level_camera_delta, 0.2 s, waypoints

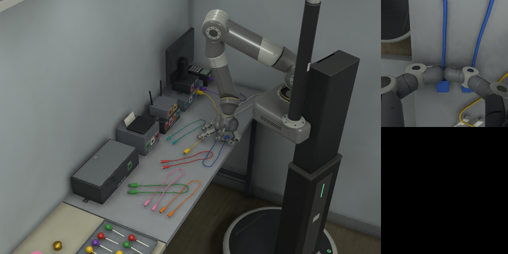R 184 1518 1934, -2 99 15, -93 -7 36, 0, tips 0 -13 158, 30 122 159, 0 8 161, -30 123 158. Base. Camera 1523, 1 60 80, 100 -1 0

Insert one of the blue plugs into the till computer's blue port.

R500496500500500500500t500503499i500496503m500494496r500492506 B500500500
